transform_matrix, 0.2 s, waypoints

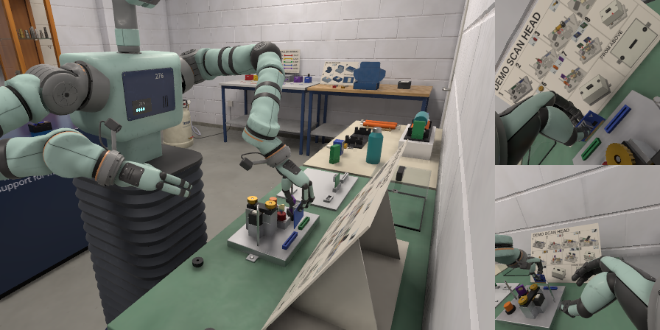R 389 -234 211, 14 81 -57, 98 -17 0, 35, tips 13 15 104, 20 63 105, 6 63 105. L 549 -7 104, -1 12 -99, -100 1 1, 8, tips 14 -29 104, 18 -49 105, 4 -49 106. Base. Camera 803 -643 469, -49 80 -36, 85 52 -2
right matrix: 0.103 0.985 0.141 0.389 0.563 -0.175 0.808 -0.234 0.820 -0.004 -0.573 0.211; gripper: 0.035; thumb: 0.013 0.015 0.104; index: 0.020 0.063 0.105; middle: 0.006 0.063 0.105
left matrix: -0.006 -1.000 -0.007 0.549 -0.993 0.006 0.115 -0.007 -0.115 0.008 -0.993 0.104; gripper: 0.008; thumb: 0.014 -0.029 0.104; index: 0.018 -0.049 0.105; middle: 0.004 -0.049 0.106
base: 0.000 0.000 0.000

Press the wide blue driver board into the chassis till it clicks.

right matrix: 0.104 0.985 0.140 0.389 0.563 -0.174 0.808 -0.234 0.820 -0.005 -0.572 0.211; gripper: 0.036; index: 0.020 0.064 0.105
left matrix: -0.008 -1.000 -0.007 0.546 -0.993 0.007 0.117 -0.036 -0.117 0.008 -0.993 0.104; gripper: 0.000; thumb: 0.015 -0.039 0.101; index: 0.018 -0.041 0.103; middle: 0.004 -0.046 0.104
